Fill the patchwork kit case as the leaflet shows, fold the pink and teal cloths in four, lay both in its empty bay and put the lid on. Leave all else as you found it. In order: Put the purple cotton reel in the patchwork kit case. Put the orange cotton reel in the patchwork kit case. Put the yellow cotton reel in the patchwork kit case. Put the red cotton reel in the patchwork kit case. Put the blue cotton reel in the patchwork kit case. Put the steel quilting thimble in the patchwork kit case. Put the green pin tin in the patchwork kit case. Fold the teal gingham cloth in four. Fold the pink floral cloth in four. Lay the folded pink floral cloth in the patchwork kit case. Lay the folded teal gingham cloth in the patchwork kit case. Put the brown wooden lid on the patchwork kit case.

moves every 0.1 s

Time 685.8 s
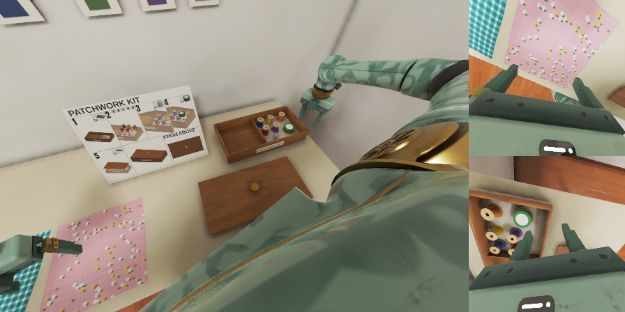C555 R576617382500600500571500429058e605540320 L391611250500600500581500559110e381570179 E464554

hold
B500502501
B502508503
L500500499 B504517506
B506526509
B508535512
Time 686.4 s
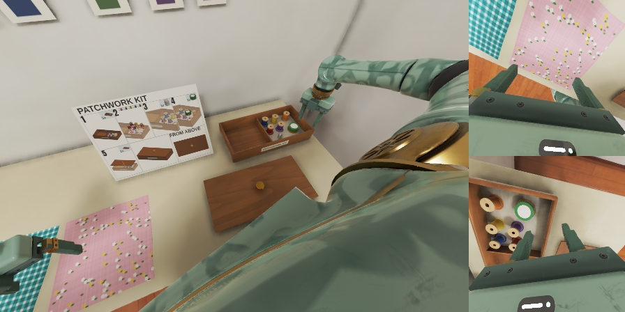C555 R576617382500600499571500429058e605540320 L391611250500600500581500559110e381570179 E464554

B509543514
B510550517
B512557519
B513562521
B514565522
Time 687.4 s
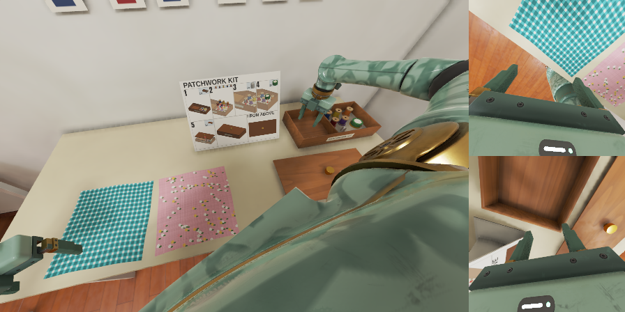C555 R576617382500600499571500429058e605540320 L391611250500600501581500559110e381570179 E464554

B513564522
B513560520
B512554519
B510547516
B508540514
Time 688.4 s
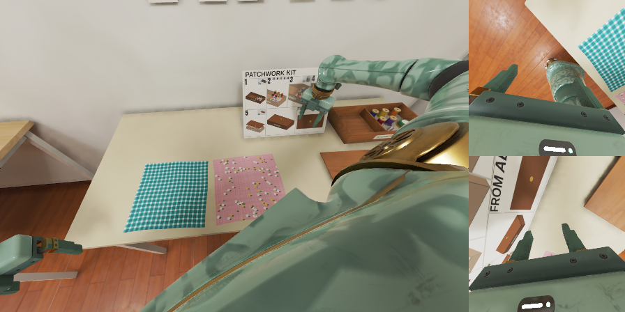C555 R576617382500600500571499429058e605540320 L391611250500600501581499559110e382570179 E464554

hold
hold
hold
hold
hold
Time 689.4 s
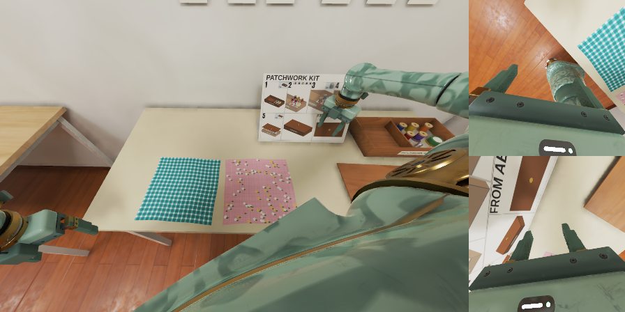C554 R601617366500600499557500418058e619540300 L396611268500600501590500544110e373571200 E474554

E613495
E595496
E561497
hold
hold
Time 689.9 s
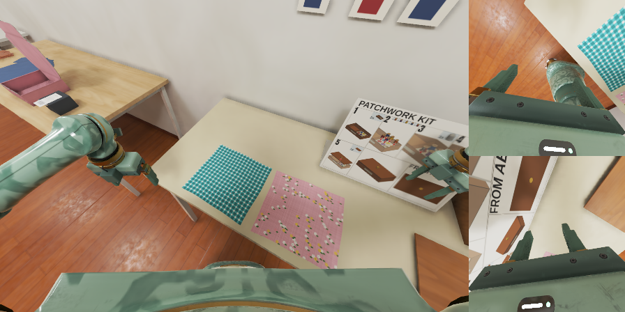C553 R649617308500600500516500401058e636540240 L421612308500600500600500501110e372571257 E500553

hold
hold
hold
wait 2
Le496490502
Le492480504
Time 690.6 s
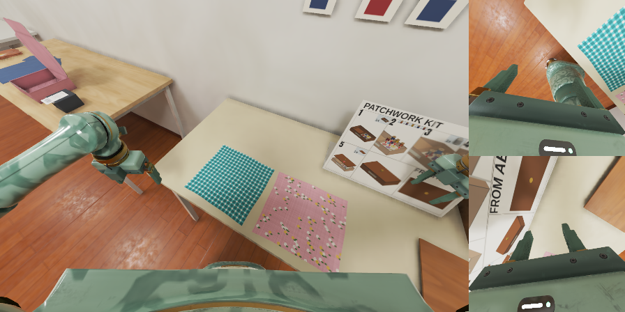C553 R650617306500600500515500401058e636540238 L423612309500600500600500500110e371567259 E501553

Le491476504
Le493477504
Le494478504
Le495479504
Le496481504
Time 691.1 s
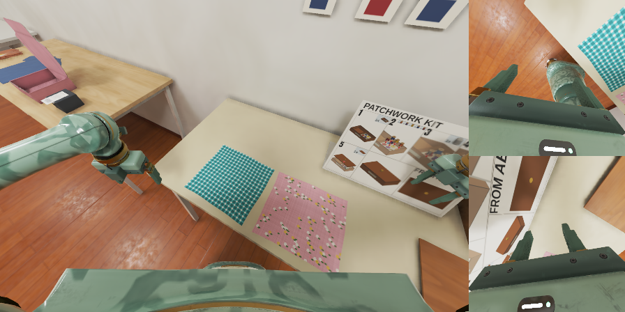C553 R650617306500600500515500401058e636540239 L423612310500600500600500499110e368558261 E501553

hold
hold
hold
R495500502500499500479 L505501500500501500460
R488500504500498500500 L511503501500503500460
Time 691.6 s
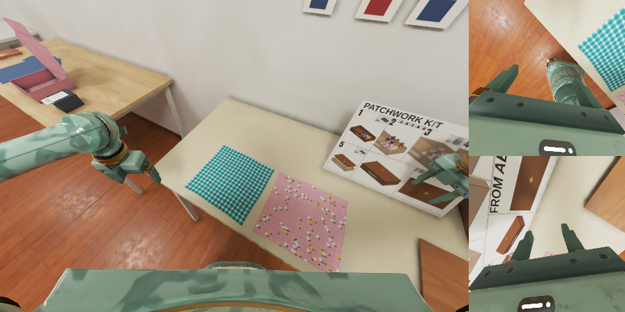C553 R648617306500600500516500401037e636541239 L424612310500600500600500498077e369556263 E501553

R476501509500496500500 L522506502500506500460
R466502513500494500500 L532508504500509500468
R457504516500493500500 L542511505500511500500
R452504518500492500500 L547512505500513500500
R450504519501491500500 L550513505500514500500
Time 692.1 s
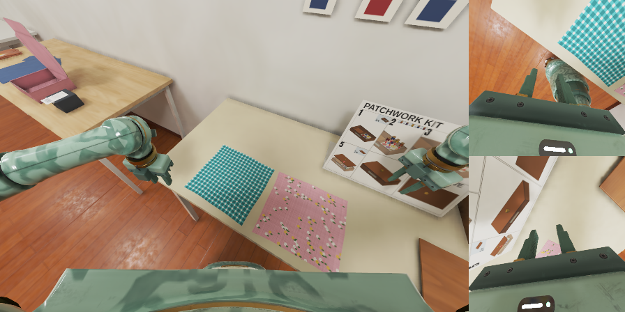C553 R631619313500600499526499403037e635549242 L441617312500600500598500482038e378564275 E501553

R450503519501491500500 L550512505500514500500
R449503519500491501500 L550513505500513499500
R449504518500492501500 L550513505500513499500
R449504518500492500500 L550513505501514499500
R449503518500491500500 L549512505501514500500
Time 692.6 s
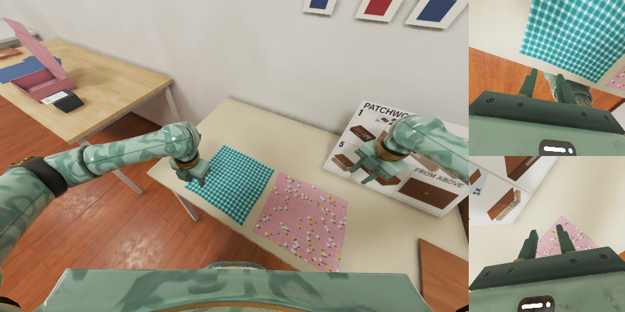C553 R604621322500600499540499408037e628564254 L467624315500600500591500458038e399572290 E501553

R450503519500491500500 L544511504500512500500
R450503519501491500500 L538509504500510499500
R450503518501491500500 L526507503501507499500
R450503518500492501500 L516504501501504499500
R449503518500492501500e468517530 L507501500500502500500
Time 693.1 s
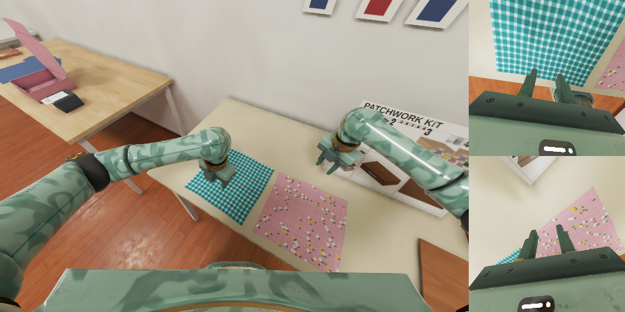C553 R575623333500600499556499417037e612576274 L485628317500600500583500444038e416576296 E501553

R449503518501491500500 L502500500500501500500
R450504518501491500500 L500500500
R450503518501491500500
R449503518500492500500
R449503518500492500500
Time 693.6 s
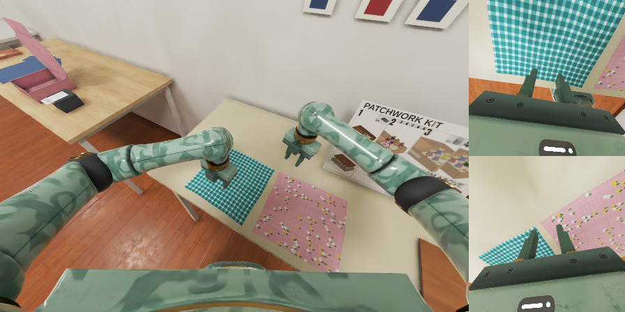C553 R551625341500600499567499426037e596579286 L485628317500600500583500444038e416576295 E501553

R450503518501491500500e455506522
R450503518501491500500
R451503518501491500500
R451503518501492501500
R455503517501492501500
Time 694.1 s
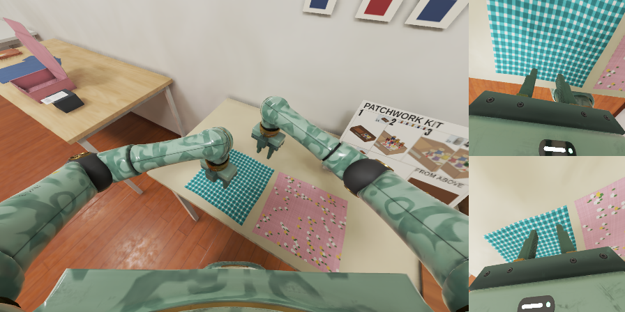C553 R525627351500600499578499437037e571579296 L485628317500600500583500444038e416576295 E501553

R461502514501493500500
R472502510501495500500
R483501506501497500500
hold
R499500501
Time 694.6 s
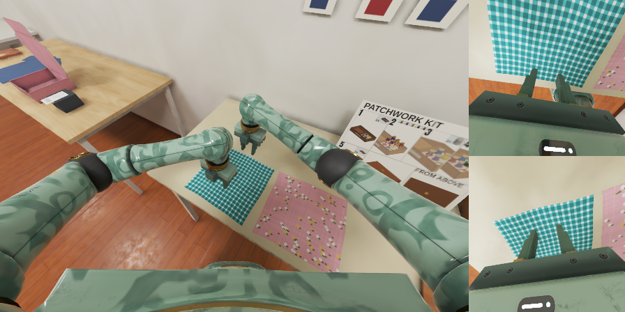C553 R512628355501600500583499444037e557576299 L485628317500600500583500444038e416576295 E501553

hold
hold
hold
R499503499 L499504499
R497509498 L498509498500499500500e499509494
R494518497500499500500 L497518496
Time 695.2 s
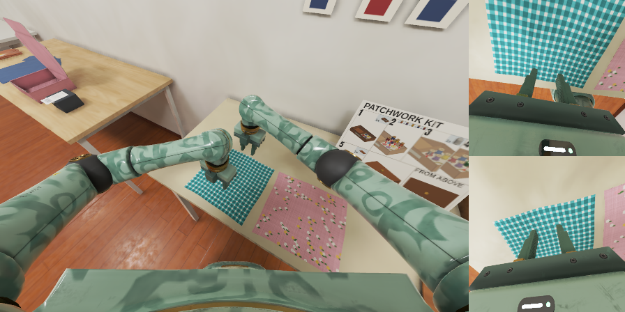C553 R511630355500600500583500444037e556576299 L485630316500600500583500444038e415578294 E501553

R492526495500498500500 L496526496500498500500
R491530495500497500500 L495530495500498500500
R491529496 L495530495500498500500
R494523497500498501500 L497524496
R497517498 L498517498501499500500
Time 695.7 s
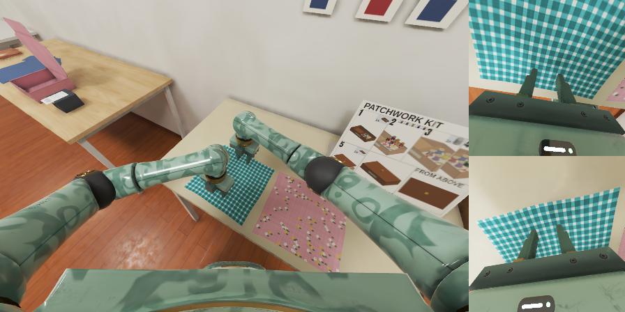C553 R507644353500600499585500447037e551580296 L483644314500600499585500447038e415586288 E501553

R499513499 L500512499
R499509499 L500509499
R500505499 L500505499
hold
hold
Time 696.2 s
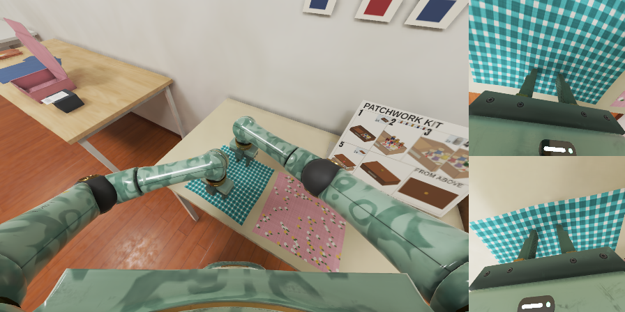C553 R507648353500600500585500447037e549581296 L483648315501600500585500447038e415587287 E501553

hold
R500502500 L499503499499500500500
R500503500
R501504500
L500504499
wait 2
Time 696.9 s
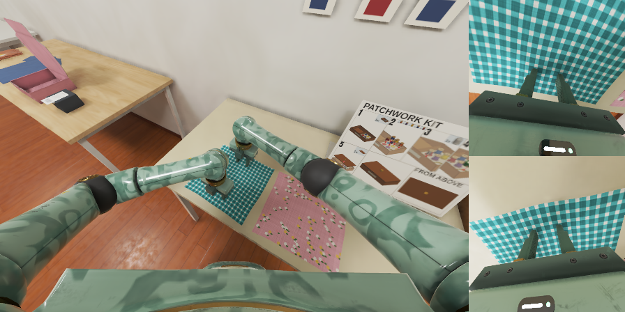C553 R507648353500600500585500447037e549580296 L483648315501600500585499447038e415587288 E501553

R501504500500501500490 L499504499499500500490
R501504500500501499490 L499503499499500500490
R501504500500501499490 L500503499499500500490
R501504499500500500490 L500504499499500500490
R501504499500500500490 L500504499499500500490
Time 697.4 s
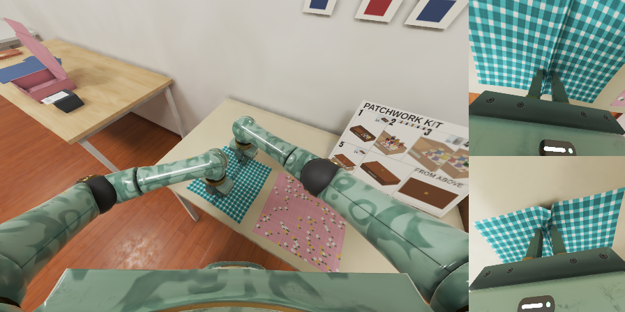C553 R506648353500600500585500447016e549580296 L483648315501600500585499447010e415587287 E501553

R502505499500500500491 L500503499500500500491
R501505500500501499492 L500503499500501500495
hold
R501505499500500500495 L500503499499500500500
hold
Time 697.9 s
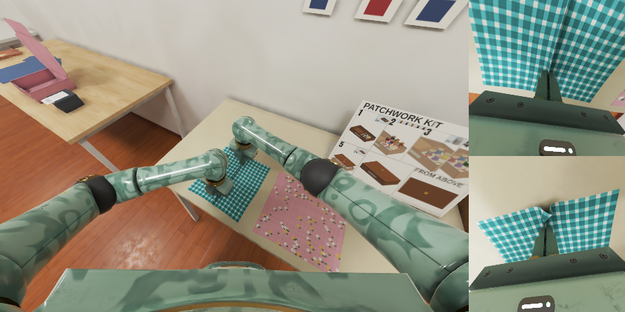C553 R506648353500600500585501447002e549580296 L483648315501600500585499447002e415587287 E501553

hold
hold
R501498499 L500497500
R500491500 L499489500
R496479504500500501500 L495478504501500502500
R490469506502500503500 L489469507502499504500
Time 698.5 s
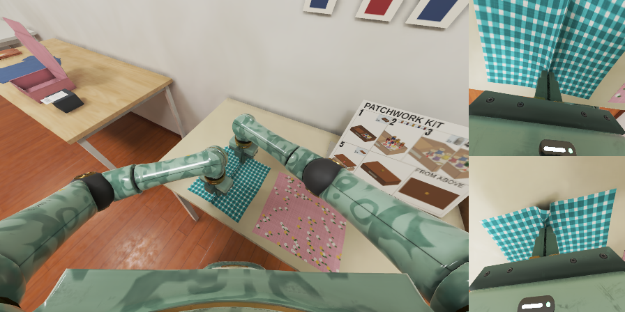C553 R506644353499600500585501447002e550580296 L482643315500600500585500447002e414585288 E501553

R483462510504500505500 L483463511503499506500
R478459514504500507500 L478459514504500508500
R476458515504500508500 L476457515505500508500
R476457515505500508500 L475457515505500508500
R477459514505500507500 L477459514504500508500
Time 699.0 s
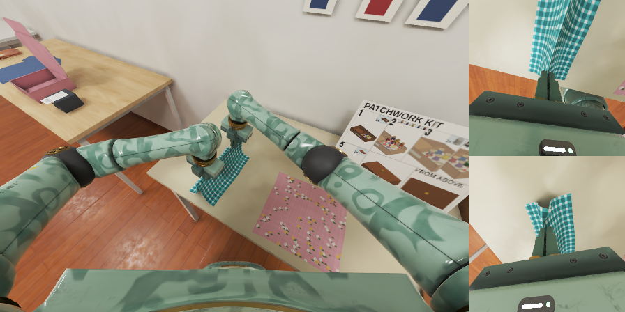C553 R495623360487599508584515447002e548573300 L471622322488599508584515448002e408569296 E501553

R480464512505500507500 L481464512504500508500
R490477506504500506500 L490476507503500506500
R501492499503500504500 L501491499502500504500
R513508491 L513507492e514506503
R521518486500500501500 L521518487e519516502
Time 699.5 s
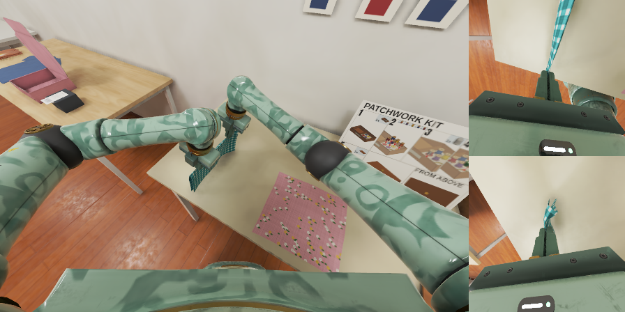C553 R492615362479597514582525448002e550572301 L468614324479597513582525449002e409561300 E501553

R525524484 L525524483500500501500e522519501
R526526483 L526525483
R525525483 L526525483
R525525483 L525525483
R525525483e528515485 L525525483
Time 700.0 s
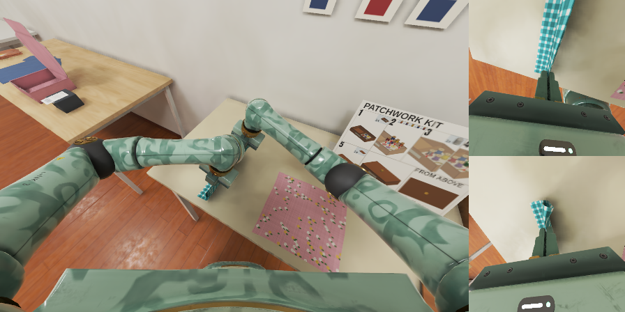C553 R505627354479597514582525448002e565584294 L481627315478597513582526449002e421570300 E501553

R526525483 L526525483
R525525483 L526524483
R525525483 L525524483
R525524483 L524524483
R524523485 L523523484
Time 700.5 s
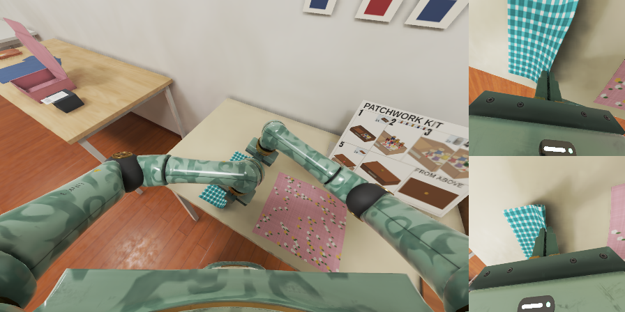C553 R519641345479597513582525448002e579591284 L495640307478597512582525449002e435580297 E501553

R518518488 L518517488e517516489
R512512491 L512512492e511512491
R506506495 L506506496
hold
hold
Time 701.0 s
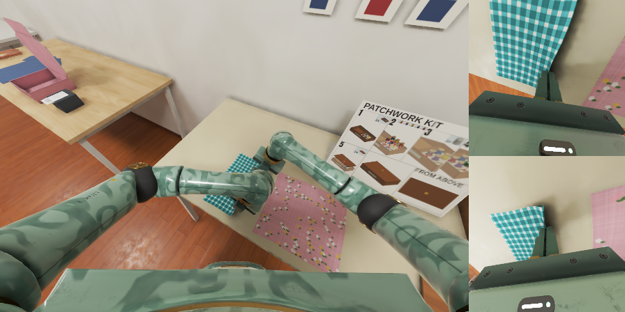C553 R525647342479597513582525448002e583593280 L500646303478597513582525449002e440584294 E501553

hold
hold
R500499500500500501522 L500500500500501500522
L501500499
R505499497 L505499496
R510499492 L510498493
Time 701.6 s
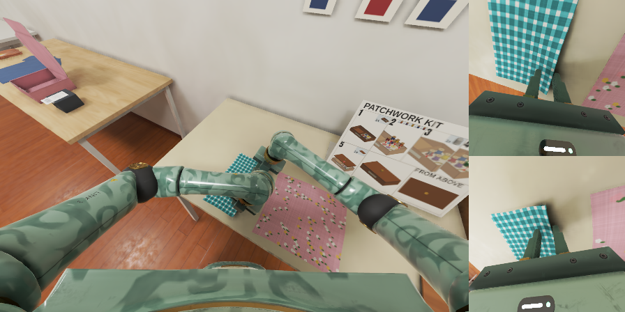C553 R525646341478597513582525448024e584593279 L501646303478597513582525448024e441584294 E501553

R517496488 L516496490501499500500
R520492487 L520492487
R515480490 L514480491
R507471494 L505471497
R502473497500498499500 L498473502499502499500
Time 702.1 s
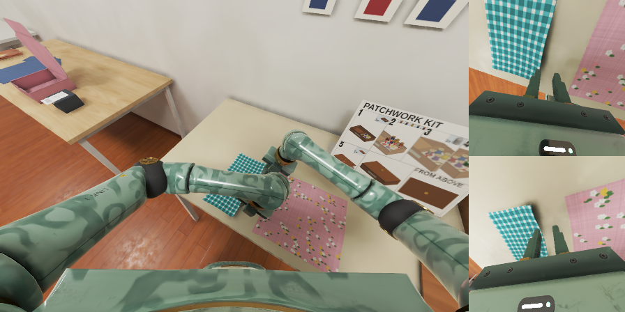C553 R533639336478597514582526448024e593591276 L508638299478597513582526449024e447580296 E501553

R501482497500495499500 L495482504499504499500
R502489495500491498500 L493490506498508499500
R502491493501487498500 L491493508498512499500
R500494491502484497500 L488496511498516499500
R498495488502482497500 L486498513497518498500e477508496
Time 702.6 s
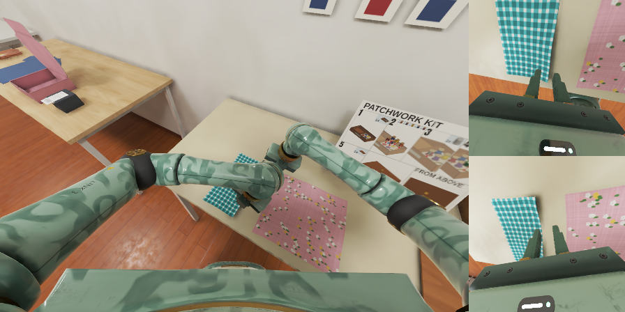C553 R533633333479597512591524465024e596588277 L504632302483597514572522435024e441577298 E501553

R494496486501484497500 L485499513497518498500e475510494
R491497486501486498500 L484499513497518498500
R491498490501488498500 L484499514497518498500
R494499494501488498500 L484498515497518498500
R495498496501486498500 L485498516497518498500
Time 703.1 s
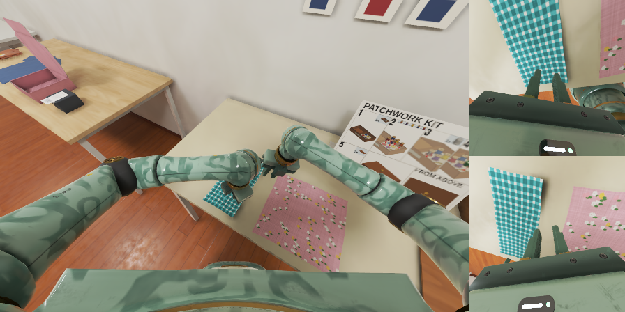C553 R530631328481598509597520490024e596587278 L496632310491599513548515414024e428581296 E501553

R495498496502484498500 L486499517497519498500
R495499495502482497500 L487499519497519498500
R495499494502482497500 L488498520497518498500
R495499495502482497500e494502503 L490498519497516498500
R494499495502481497500 L492498516498515498500
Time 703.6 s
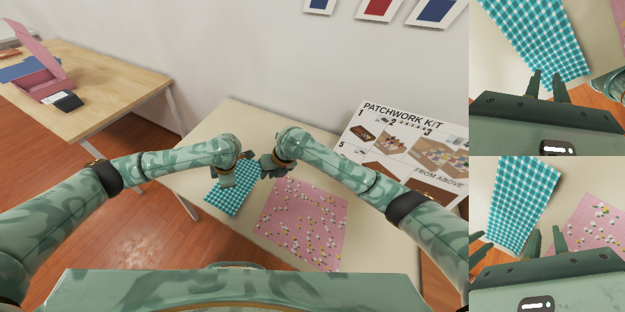C553 R527631326483598507597515521024e594587280 L489631320499600509518509402024e420581294 E501553

R494499494502481497500 L494499514498515498500e495502497
R494498494502482497500 L495498514498517498500e497502497
R493499494502482497500 L495499515497518498500
R493499495502481497500 L495498516497518498500
R493499495502481496500 L495498517497518498500
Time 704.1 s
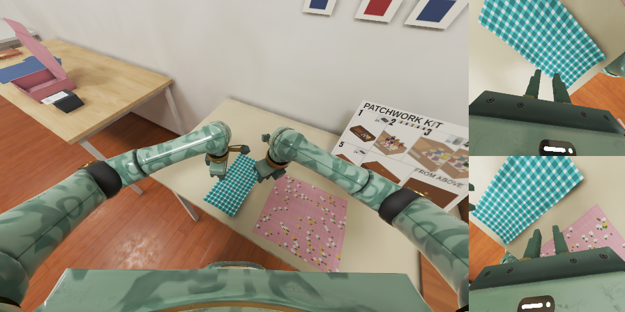C553 R524631323486599505584509553024e592587282 L486630328505600503488504401024e419581293 E501553

R493498494502482496500 L495498518497518498500
R492498494502482497500 L496498518497519497500
R492498494502482497500 L496498518498518497500
R492498494502483497500 L497498517498517498500
R493499495501485498500e493503502 L497498515498515499500
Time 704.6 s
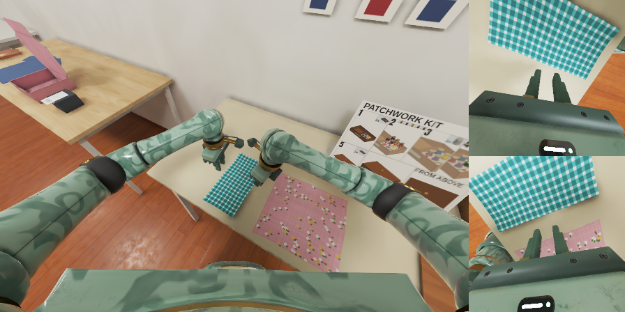C553 R520630320491599505563502578024e588586284 L484630337509600496457500410024e421579295 E501553

R495499496501489499500 L498498511499511499500
R497500497501493499500 L499499507499506499500
hold
L500499500500501500500
R500499500
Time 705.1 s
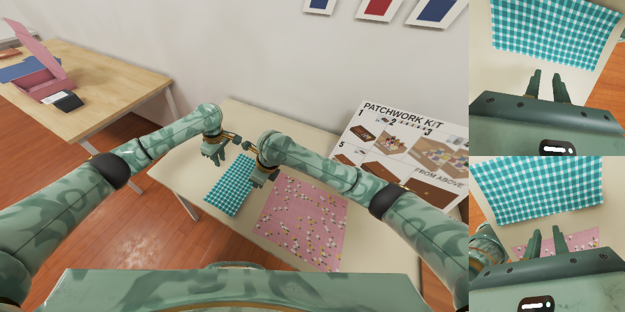C553 R519630319492599506553500585024e587587284 L483629341509599493447499415024e423578297 E501553

hold
hold
hold
R498504500500500500540 L501504499500500500540
R496509502500500500540 L504509497500500500540
R493517504500501500529 L508517494500500500537
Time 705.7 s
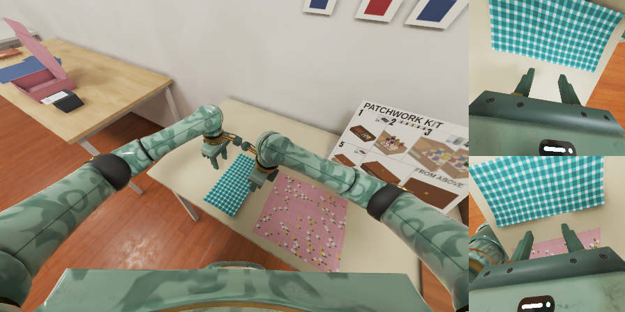C553 R518631319492600505553500585064e586588284 L484631340509599493447499415063e424579296 E501553

R490523507 L511523493500501500500
R488528508 L513528492
R488529508500501500500 L514529491500501500500
R491524506 L511524493
R494518503 L506518495
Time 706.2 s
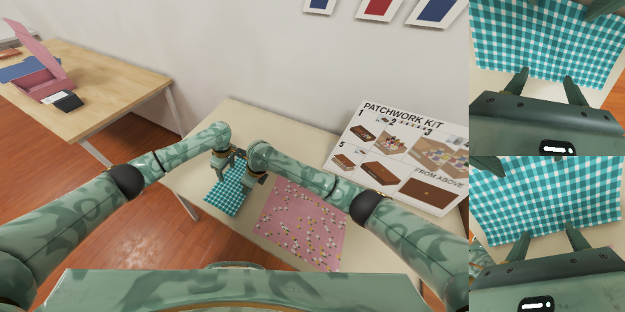C553 R512645323492600505555501584070e578593282 L490644336509599493446499416070e431585293 E501553

R497512501 L502513498
R499509500 L501510499
R500505499 L500506499
hold
hold
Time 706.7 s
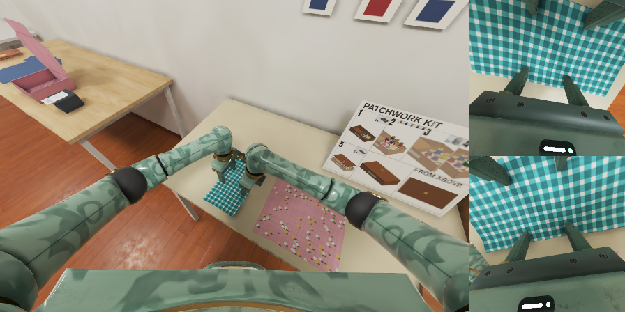C553 R512648324491600505555501584070e577594282 L491648337510599494446500416069e431586293 E501553

hold
R501505500500500500500
L499504499499500500500
hold
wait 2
R501504500499500500490 L500504499500501500490
